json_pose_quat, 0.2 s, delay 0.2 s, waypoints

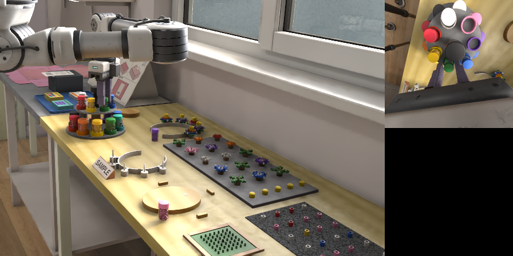R 496 235 110, -1 0 -100, 62 79 -1, 28. Base. Camera 256 -1178 488, 33 89 -31, 94 -33 5
{"arm": {"position": [0.496, 0.235, 0.110], "rotation": [0.003, -0.326, -0.945, 0.004], "gripper": 0.028}, "base": [0.000, 0.000, 0.000]}

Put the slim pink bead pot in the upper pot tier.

{"arm": {"position": [0.502, 0.213, 0.159], "rotation": [0.004, -0.421, -0.907, 0.003], "gripper": 0.036}}
